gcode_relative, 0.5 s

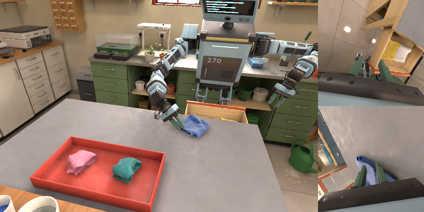R 650 -207 832, 19 71 -67, -17 -65 -74, 26. L 335 338 884, 13 -35 -93, 16 -92 36, 46. Base. Camera 1543 -146 1476, -85 -18 -50, -22 98 2

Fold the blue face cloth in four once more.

T1 G91 G1 X2.8 Y13.6 Z0.9
